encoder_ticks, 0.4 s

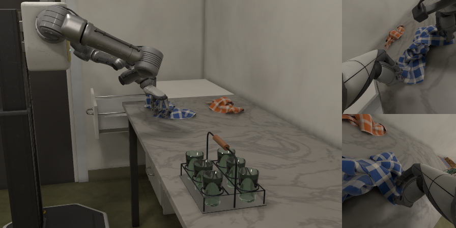R joints 66 18 -96 102 41 -103 147, 546 15 819, 0 0 -100, 74 -68 0, 32, tips 15 27 134, 26 75 135, 7 75 135, -11 43 72. L joints 23 61 -51 127 24 -61 54, 539 251 874, 1 0 -100, -96 29 -1, 0, tips 17 -44 135, 26 -53 135, 8 -52 136, -11 -47 61. Torso joints 775. Base. Camera 140 -1779 1319, 24 93 -26, 97 -25 0
2801,2250,957,3208,2517,871,3720,32,15,27,134,26,75,135,7,75,135,-11,43,72,2310,2746,1462,3495,2322,1351,2667,0,17,-44,135,26,-53,135,8,-52,136,-11,-47,61,775,0,0,2048

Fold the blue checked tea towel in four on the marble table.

2799,2247,955,3203,2513,874,3720,32,15,27,134,26,74,135,7,75,135,-11,43,71,2310,2746,1462,3495,2323,1351,2667,0,19,-60,129,23,-45,132,6,-45,132,-11,-46,61,775,0,0,2048
